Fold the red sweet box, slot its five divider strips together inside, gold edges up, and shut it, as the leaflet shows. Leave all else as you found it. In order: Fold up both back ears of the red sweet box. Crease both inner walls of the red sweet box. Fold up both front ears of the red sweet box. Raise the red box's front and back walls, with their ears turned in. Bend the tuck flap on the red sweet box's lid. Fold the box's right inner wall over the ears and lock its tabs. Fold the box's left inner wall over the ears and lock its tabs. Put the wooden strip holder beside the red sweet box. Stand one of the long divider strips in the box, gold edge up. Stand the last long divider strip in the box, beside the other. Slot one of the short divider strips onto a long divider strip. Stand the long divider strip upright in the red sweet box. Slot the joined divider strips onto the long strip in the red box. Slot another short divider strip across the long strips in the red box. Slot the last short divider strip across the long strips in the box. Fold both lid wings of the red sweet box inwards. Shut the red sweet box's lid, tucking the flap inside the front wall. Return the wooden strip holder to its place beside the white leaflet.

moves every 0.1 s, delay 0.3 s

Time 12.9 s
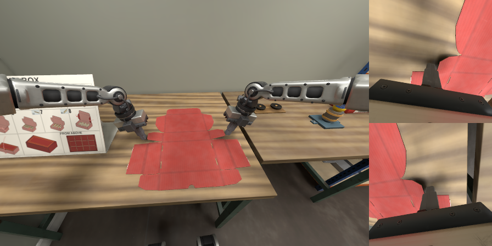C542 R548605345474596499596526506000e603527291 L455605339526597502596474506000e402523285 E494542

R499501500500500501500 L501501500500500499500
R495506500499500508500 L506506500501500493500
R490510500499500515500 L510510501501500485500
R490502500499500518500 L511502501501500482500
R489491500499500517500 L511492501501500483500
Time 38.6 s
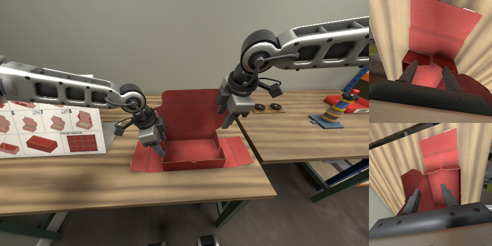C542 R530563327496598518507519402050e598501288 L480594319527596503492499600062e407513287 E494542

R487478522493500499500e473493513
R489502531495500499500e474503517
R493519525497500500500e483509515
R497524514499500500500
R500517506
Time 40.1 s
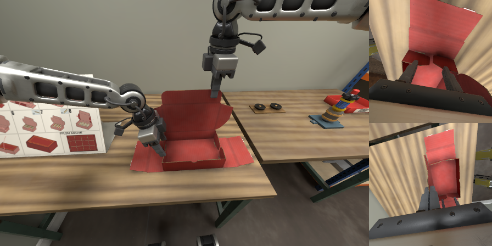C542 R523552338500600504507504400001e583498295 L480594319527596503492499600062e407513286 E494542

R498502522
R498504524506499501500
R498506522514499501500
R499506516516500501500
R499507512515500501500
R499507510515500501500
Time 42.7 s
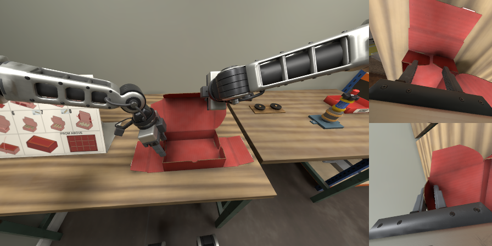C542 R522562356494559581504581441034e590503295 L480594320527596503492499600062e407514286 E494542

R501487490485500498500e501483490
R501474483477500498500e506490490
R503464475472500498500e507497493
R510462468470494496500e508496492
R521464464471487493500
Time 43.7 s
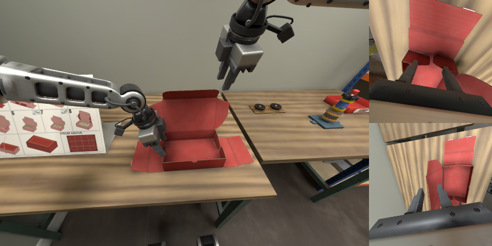C542 R533540335496596527532527409034e599498285 L480594320527596503492499600062e407514287 E494542

R530540493494465495500e520523490
R529543494494464496500e518522489
R529544494495464497500e517523488
R527549495497467503500
R525554498499472511500
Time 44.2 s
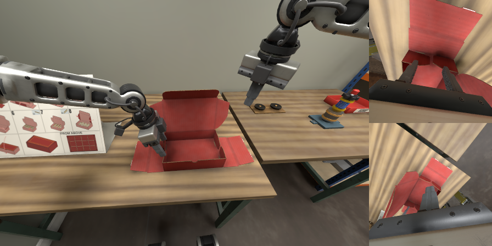C542 R551557327497600508583507445000e611512280 L480594319527596503492499600062e407514286 E494542

R523559500500478517500
R520559502501482521500
R516550502502487519500
R513537501502491515500
R507521501501494509500
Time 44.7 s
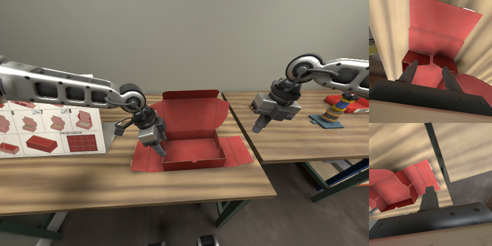C542 R565586325477597499597523495000e622528267 L480594319527596503492499600062e407514286 E494542

R502508501
hold
hold
hold
R500500501
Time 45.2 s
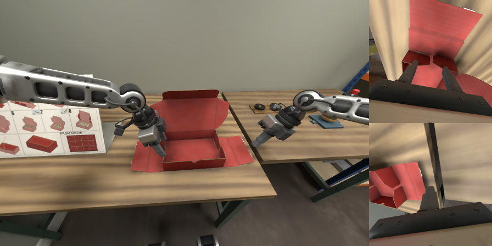C542 R569600325459591497591541507000e623532264 L480594319527596503492499600062e407514286 E494542

hold
R499500502
hold
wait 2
R497512501501500494500
R494521501501500489500e494497514 Le502503502
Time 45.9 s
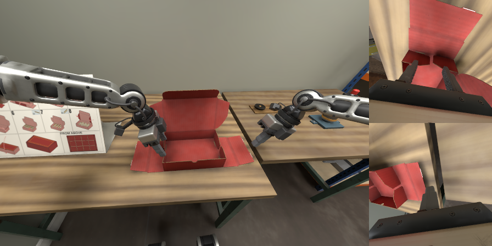C542 R569600326459591497591541507000e623532265 L480594320527596503492499600062e407514286 E494542

R490517501500500492500
R487507500500500499500
R490500499499500508500
R493495500499500514500
R491493500499500515500
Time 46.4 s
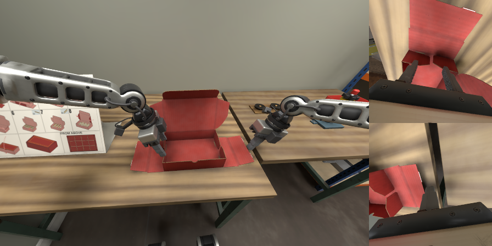C542 R565606326468595498595532507000e620531270 L480594319527596503492499600062e407514286 E494542

R488493500499500513500
R486490500499500509500
R487485500500500505500
R484480499500500504500
R481479499499500504526
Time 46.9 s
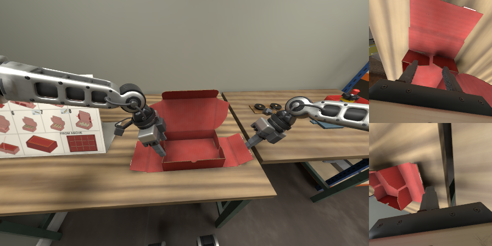C542 R560602325448585497585552506000e622533267 L480594320527596503492499600062e407514286 E494542

R481486499499500506500
R482495499499500508537
R483502499499500509500
R482505499499500509504
R480504499500500506500
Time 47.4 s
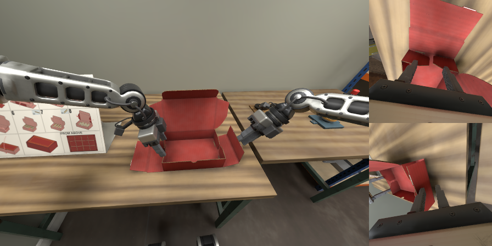C542 R551594324440580496580560506052e621532268 L480594320527596503492499600062e407514286 E494542

R478501499500499502496e495498511
R478499499500499498500e494495513 L499508499
R481498499500500495493e493494511
R483498499500500493500e492493513
R483498500501500492495
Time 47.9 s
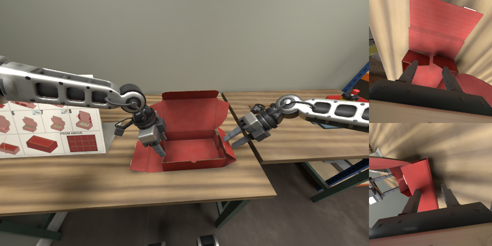C542 R540595324434575495575566506052e619533272 L480594320527596503492499600062e407514287 E494542

R484498500501500491500
R487499500500500491500
R493500500500500495500
hold
R500501501
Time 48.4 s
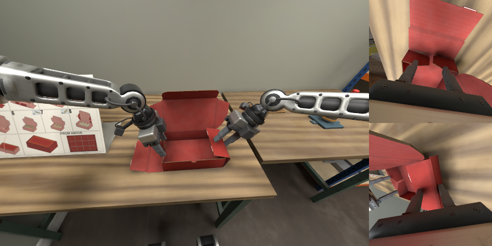C542 R531593323446584496584554506040e614528280 L480594320527596503492499600062e407514287 E494542

hold
hold
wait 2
R500502500
hold
hold
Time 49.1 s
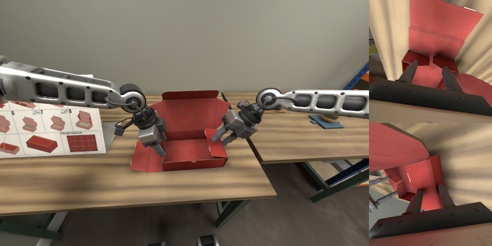C542 R531593323447585496584553506040e614528281 L480594320527596503492499600062e407514287 E494542

hold
R499504504500499492496
R498506507501499484494
R498508507502500481500
R500510504502500482500e478484520
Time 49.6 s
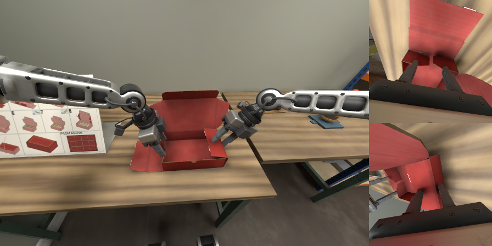C542 R531594323451587496587550507036e612527282 L480594320527596503492499600062e407514287 E494542

R502511502501500482500
R504512501501500482497
R505513501502500483500
R506513501501500486497
R505512501501500490500
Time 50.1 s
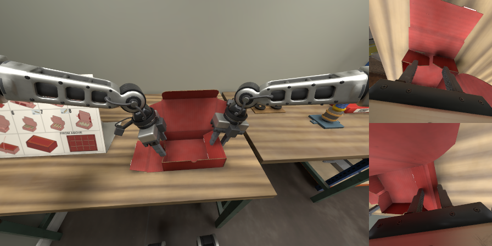C542 R531599325483599499598517508031e600520293 L480594320527596503492499600062e407514286 E494542

R502509501500500494500
R501505501500500497500
hold
hold
R500501500500500500471
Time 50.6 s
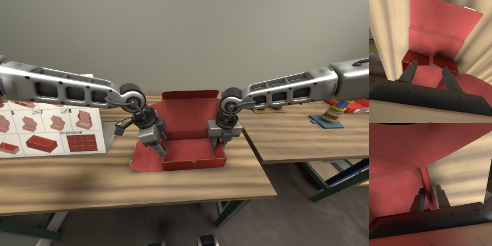C542 R533603325500600500600500508028e593519298 L480594320527596503492499600062e407514286 E494542

hold
hold
hold
hold
hold
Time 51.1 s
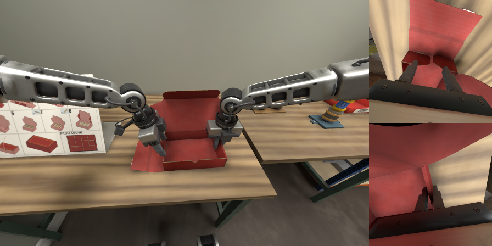C542 R533603325499600501600501508005e593519298 L480594320527596503492499600062e407514287 E494542

hold
R498505500
R498507500
R498510500
R498512500
hold
R498513500
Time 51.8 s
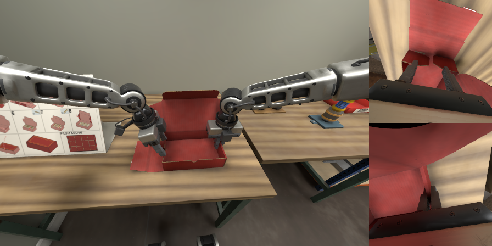C542 R534603326500600501600500508005e593519298 L480594320527596503492499600062e407514287 E494542

hold
hold
R498515500
R498517500
R498518500
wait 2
R498520500
R498521500
hold
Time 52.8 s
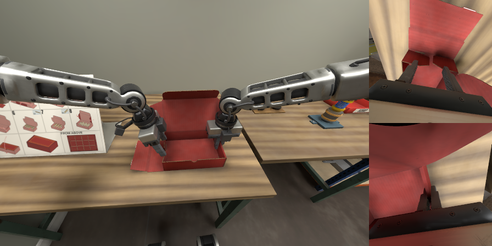C542 R534603326501600501600499508005e593519299 L480594320527596503492499600062e407514287 E494542

hold
R499520500
hold
L499507499
L499501499
L499494499499501501500e501492498
L495488499500507502500
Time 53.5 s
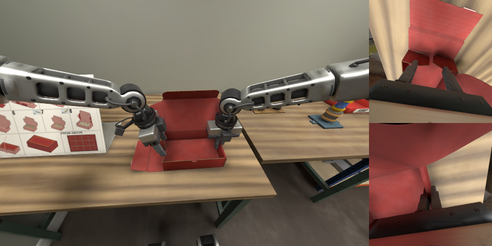C542 R534604326501600501600499508005e593519299 L480594320527596503492499600062e407514287 E494542

L489487501501514504500
L482492502502522506500
L480497502502528507460
L479500502502530507460
L479503502503531507460
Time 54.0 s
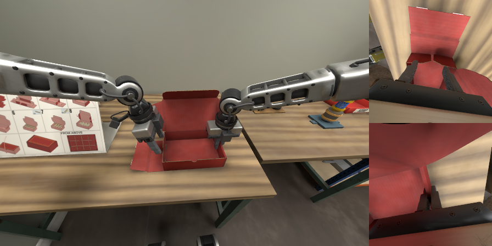C542 R534604326501600501600499508005e593519299 L476589319521598500512497599062e406511285 E494542

L479503502503531507478
L479503503503531507500e497497497
L478505503504531505500
L477508503505531501500
L475514502506529493500
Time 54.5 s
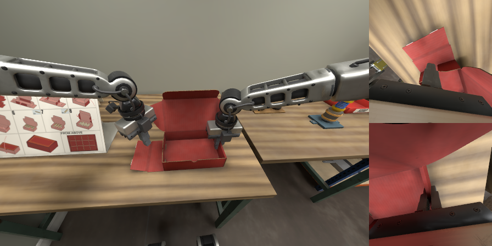C542 R534604326501600501600499508005e593519299 L464589319507600498565496576000e403512284 E494542

L475517501507527486500
L474518500507526483500
L476518500506524482500
L480515500505520485500
L486511500504514490500
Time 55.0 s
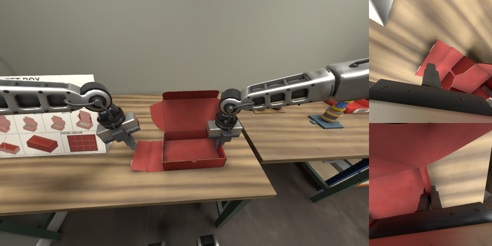C542 R534604326501600501600499508005e593519299 L450596319524597505592476530000e386521271 E494542

L493506501502508495500
hold
hold
hold
hold
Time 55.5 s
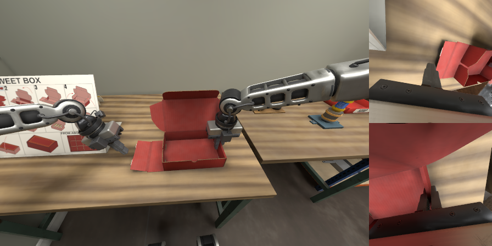C542 R534604326501600501600499508005e593519299 L444600318541591504591459507000e379529263 E494542

hold
L500502503
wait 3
L504512502500500494500
L508521502500500490500
L512517502500500493500e502509504
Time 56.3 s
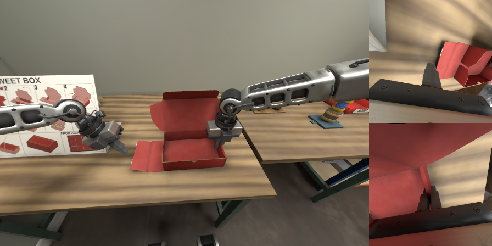C542 R534604326501600502600499508005e593519299 L444600319540591503591460507000e380529263 E494542

L516507503e505500509
L516498503500500498500
L513492503500500497500
L513488503500500497500
L513485503500500497500
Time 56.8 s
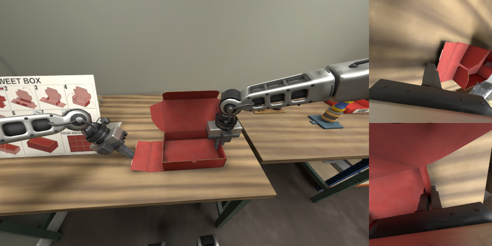C542 R534604326501600502600499508005e593519299 L449606319549587504587451507000e381533265 E494542

L516482503500500497500
L519481503500500496526
L519487504500500494500
L518496504500500491540
L517503504500500490526
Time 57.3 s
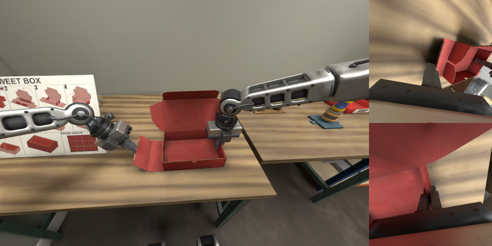C542 R534604326501600502600499508005e593519299 L456598320554584505584446507000e381531266 E494542

L517506504500500491507
L520505504500500495500e507503510
L522502504500500499496
L522500504500500502500
L519499503499500504489
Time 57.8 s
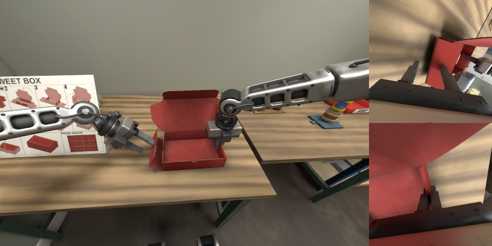C542 R534604326501600502600499508005e593519299 L467595320567574505574433506056e384534269 E494542

L517499503499500507500
L516499503499500509495
L515499504499500509500
L513500504499500509500
L508501503
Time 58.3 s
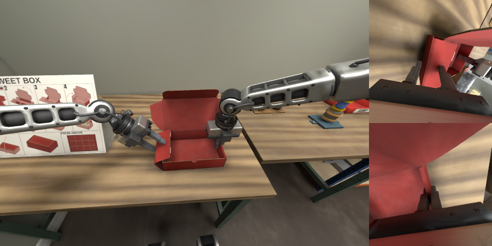C542 R534604326501600502600499508005e593519299 L478594321561579505579439506040e391529278 E494542

hold
hold
hold
hold
L501505502499500508496
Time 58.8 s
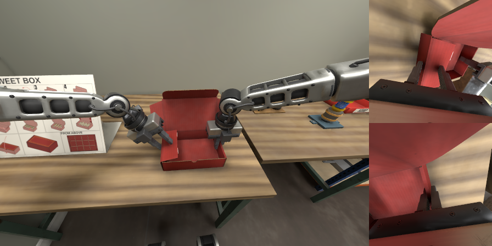C542 R534604326501600502600499508005e593519299 L482593322553585505584447506040e396525282 E494542

L501507502498500516494
L501509502498501519500e530478517
L499511502498500519500
L498512502498500518500
L496513502498500518497
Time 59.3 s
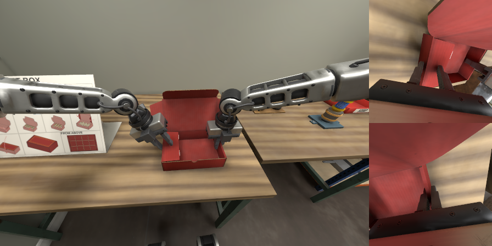C542 R534604326501600502600499508005e593519299 L483595322537593503593463507034e404519287 E494542

L494514502498500517500
L493515502499500514497
L495513502499500510500
L498509501499500506500
L500505501
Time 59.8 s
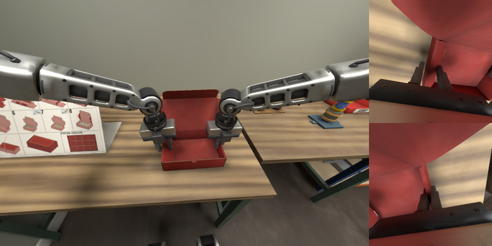C542 R533604326501600502600499508005e593519299 L480601322506600501600494507029e419514293 E494542

hold
hold
L499502502499500501471
hold
L498502502500500501500
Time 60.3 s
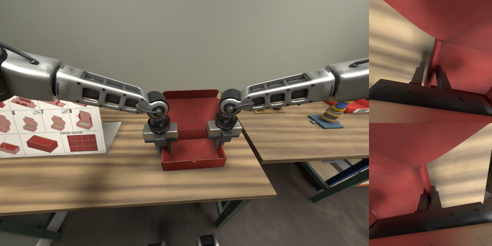C542 R534604326501600502600499508006e593519299 L480603321501600500600499508029e422515294 E494542

R501519499
hold
hold
L502504502
L503507502
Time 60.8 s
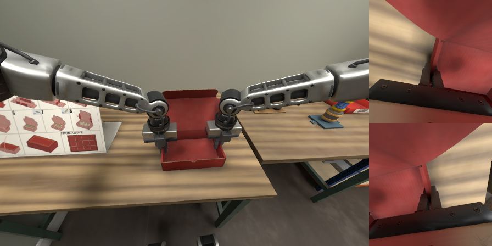C542 R533604326500600502600500508005e593519299 L479603321500600500600500508006e423515294 E494542

L503510502
L503512502
L503515502
L503517502
hold
L502518502
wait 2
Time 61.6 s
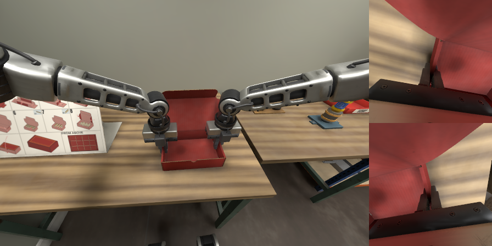C542 R533604327500600502600500508005e593519300 L479603322500600500600500508006e423515295 E494542

L503520502
L503522502
L503522502
hold
hold
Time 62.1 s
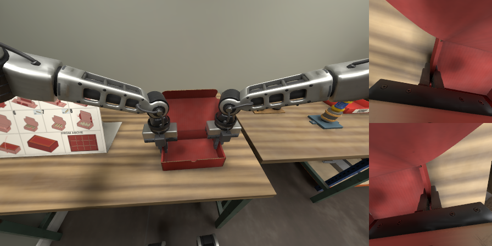C542 R533604327500600502600500508005e593519300 L479604322500600500600500508006e423515295 E494542

R501511499 L503513502
R501504499498500500516 L503505502499500499516e501499500
R501503499 L503504502e502497500
Le502500501
hold
R500498500 L500498500
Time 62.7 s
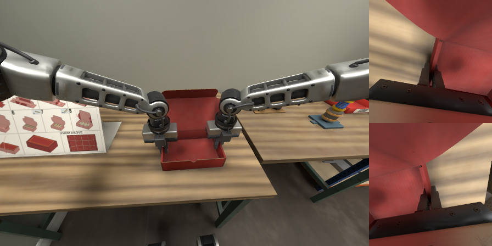C542 R533604325501600501600499508021e593519298 L480604321500600500600500508022e423514293 E494542

R500491499 L499491500
R500482498 L499483500
R499473499e504485494 L499474500
R502468498500503501540e506483491 L497469498
R513472491499514500540 L484475485
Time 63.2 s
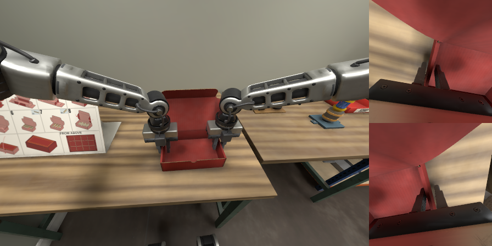C542 R533601325500600500600500508021e594517297 L480601321500600500600500508022e422512292 E494542

R524479483499525500540 L470483472
R528481480499530500540 L464486467
R529481479499531500540 L464486467e464486471
R529481479498531500500 L464486466
R529480479498531501500 L464486465
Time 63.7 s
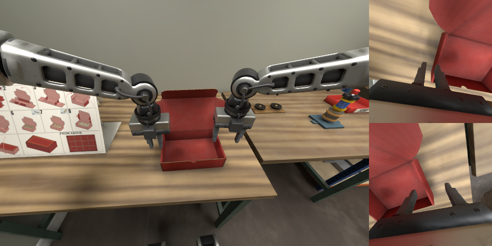C542 R540587320500600500598500482084e604511287 L471588313501600500600499508022e408504283 E494542

R528480479499531501500 L463487465
R528481479499531500500 L465488466
R528481478498531500500 L471491473
R528481478499531500500 L480494481
R529482479499531500500 L490497490
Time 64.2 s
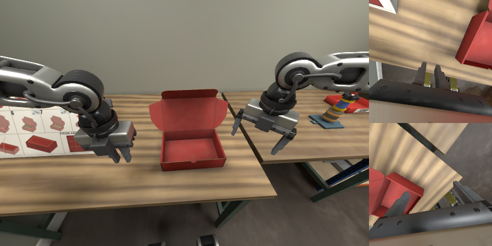C542 R556575308497600499571501430110e619516268 L451580294501600500600499508022e387502262 E494542

R528483479499530501500 L497500496
R522487482499524501500
R516492487499517500500
R508496494499509499500
hold
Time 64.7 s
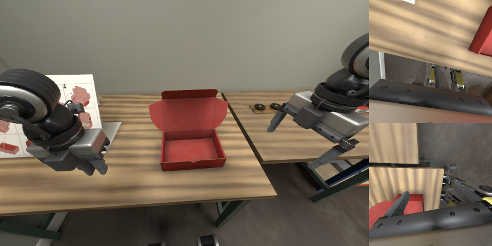C542 R571565296495600500521501402110e627529250 L444578287501600500600499508022e382504254 E494542

R500500500500500500500
hold
hold
hold
hold
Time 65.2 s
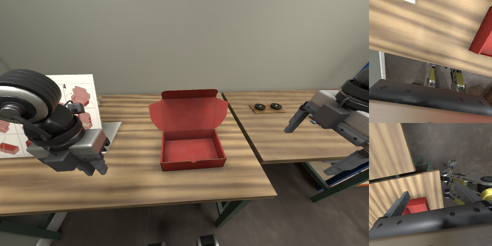C542 R574564293495600500510500400110e628531248 L444578287500600500600500508022e382504255 E494542

L499499499
R500500500
L499499499
hold
hold
hold
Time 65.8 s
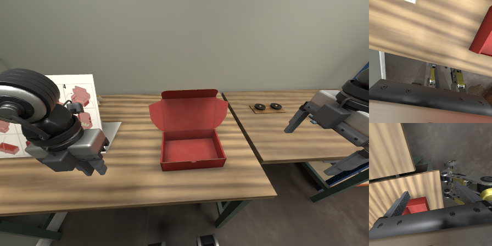C542 R574564293495600500510500400110e628531248 L443577287500600500600500508022e382504254 E494542

R500497500 L500497500
R500490500e500491500 L500491500e500492501
R500483500e500482500 L500483500e500483501
R500477500e500478500 L500478500e500478500
R500475500e500478501 L500475500e500478499
R500476500e500478501 L500476500e500479499
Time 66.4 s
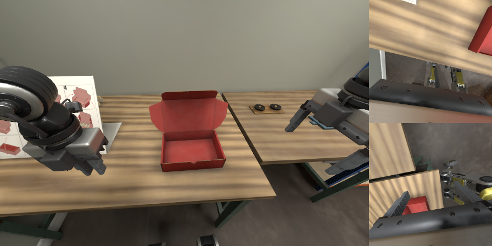C542 R574563293495600500510500400110e628531248 L443577287500600500600500508022e381504254 E494542

R500480500e500479500 L500479500e500479500
R500480500e500479500 L500481500e500479501
R500479499e500479500 L500480500e500479501
R500478500e500479500 L500478500e500479500
R500480500e500480500 L500480500e500479500
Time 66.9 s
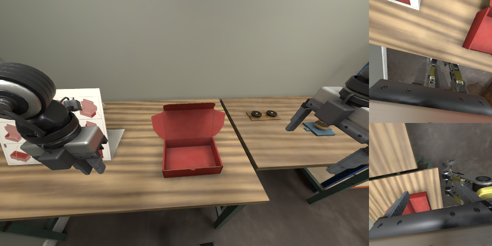C542 R574562293495600500510500400110e628531248 L443576287500600500600500508022e381504254 E494542

R500484500e500481499 L500484500e500481501
R500491500e500486498 L500490500e500485502
L500497500
hold
hold
